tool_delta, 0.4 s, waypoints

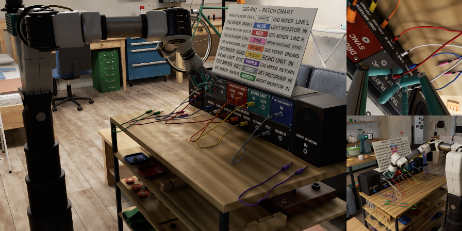R 149 461 1691, 44 87 23, -76 22 61, 26, tips 0 -10 183, -37 -22 123, -3 4 176. Base. Camera 569, -1 31 95, 100 2 0

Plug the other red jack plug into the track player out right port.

R500500497500500500493t500488481i542524539m479509490 B500500500
